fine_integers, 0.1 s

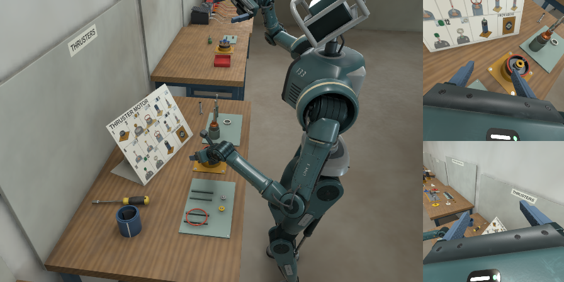R 405 -164 655, 73 68 -7, 65 -64 41, 110. L 468 73 135, 50 -61 -62, -78 -63 -1, 82. Base. Camera 290 1103 990, 10 -79 -60, -99 -13 0
40498,-16433,65479,-17826,-11935,-19742,11000,46778,7322,13498,22825,-11038,11206,8245,0,0,0

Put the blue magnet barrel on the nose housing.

40550,-16427,65454,-17832,-11932,-19739,11000,48984,12486,14262,23787,-9573,11845,8645,5,-11,-4
